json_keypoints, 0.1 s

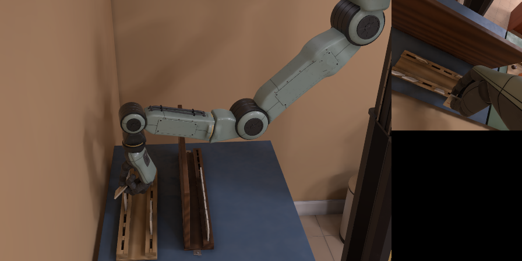R 751 68 148, 59 -17 -79, -77 14 -62, 1, tips 20 45 148, 30 64 150, 8 67 149, -14 48 73. Camera 616 1314 1060, -6 -86 -50, -100 6 0
{"arm": {"points": [679.2, 88.2, 242.1, 758.9, 66.4, 154.4, 742.2, 69.4, 141.2], "thumb": [19.6, 45.1, 147.9], "index": [30.4, 64.3, 149.8], "middle": [7.6, 67.0, 149.0], "ring": [-13.7, 48.3, 72.9]}}

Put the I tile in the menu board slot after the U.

{"arm": {"points": [663.3, 81.2, 260.3, 745.5, 48.9, 178.4, 731.9, 54.6, 165.0], "thumb": [20.6, 52.0, 145.8], "index": [29.5, 60.0, 148.1], "middle": [7.7, 63.5, 148.0], "ring": [-13.7, 49.3, 70.7]}}
